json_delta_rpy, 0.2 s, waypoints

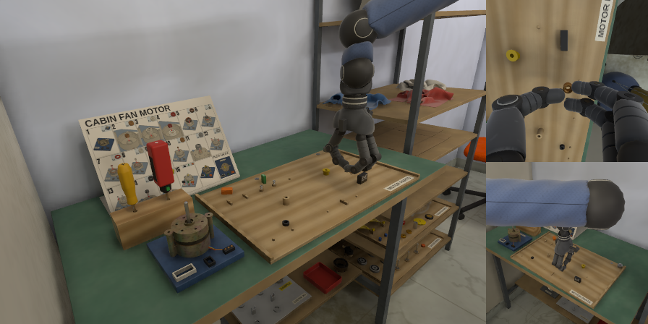R 663 -387 84, 0 0 -100, -100 -3 0, 4, tips 0 -15 159, 15 16 161, -15 6 159. Base. Camera 193 267 445, 78 -50 -39, -56 -82 -7

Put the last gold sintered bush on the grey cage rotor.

{"arm": {"position": {"x": 11.0, "y": 105.2, "z": 22.2}, "rotation": {"roll": 0.4, "pitch": -0.2, "yaw": -0.1}, "grip": 0.00, "thumb": {"thumb_x": 0.0, "thumb_y": 2.8, "thumb_z": -1.5}, "index": {"index_x": 0.0, "index_y": -5.1, "index_z": -2.1}, "middle": {"middle_x": 0.0, "middle_y": -0.6, "middle_z": -0.2}}, "base": {"forward": -0.6, "left": 0.0, "turn_left": 0.0}}
